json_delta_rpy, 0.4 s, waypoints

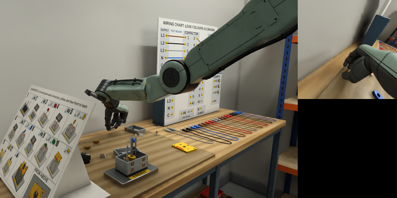R 825 256 56, 32 11 -94, 60 -79 11, 20, tips 20 36 149, 31 75 150, 8 75 150, -13 48 77. Base. Camera -262 517 399, 91 -37 -19, -38 -93 2

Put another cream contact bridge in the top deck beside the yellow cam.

{"arm": {"position": {"x": -0.1, "y": 0.1, "z": 2.1}, "grip": 0.15, "thumb": {"thumb_x": -0.1, "thumb_y": 1.4, "thumb_z": -0.2}, "index": {"index_x": 0.0, "index_y": -0.3, "index_z": 0.0}, "middle": {"middle_x": 0.0, "middle_y": -1.6, "middle_z": -0.9}, "ring": {"ring_x": 0.0, "ring_y": 0.0, "ring_z": -0.1}}, "base": {"forward": -0.2, "left": 0.0, "turn_left": 0.0}}
